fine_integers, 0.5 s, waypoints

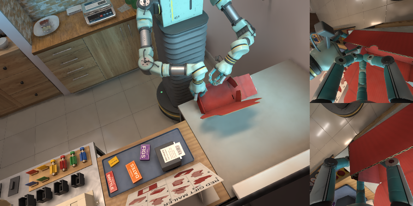R 517 -98 863, 0 0 -100, 90 43 0, 25, tips 0 -21 144, 23 12 145, -14 5 141. L 520 -1 946, 5 -57 -82, -41 73 -54, 0, tips 0 13 143, 6 1 142, -5 1 142. Base. Camera 1108 -426 1802, -57 6 -82, 32 93 -16
51728,-9767,86316,-16737,-26538,-3,2505,0,-2126,14419,2258,1221,14490,-1391,458,14141,51956,-52,94594,6410,-28504,9155,29,0,1251,14327,638,73,14229,-538,117,14244,0,0,0

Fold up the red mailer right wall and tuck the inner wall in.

51735,-9781,85544,-16762,-26543,19,3599,0,-2713,14632,2290,1367,14642,-2222,1303,14587,51983,-55,94579,6411,-28506,9145,518,0,-417,13314,-1592,1082,12422,1697,1213,12337,-7,6,2
